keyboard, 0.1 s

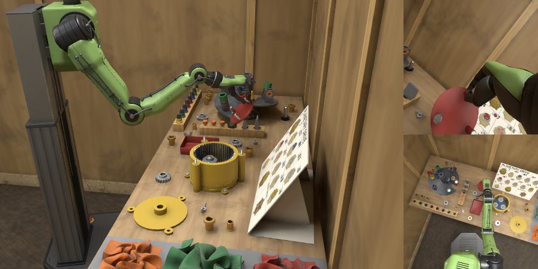R 162 541 1425, 49 87 6, 86 -50 9, 3, tips 15 33 124, 17 56 125, 7 45 63, -10 43 55. Base. Camera 782, -1 44 90, 100 2 0

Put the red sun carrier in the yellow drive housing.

> x3 B -3 0 -0.5
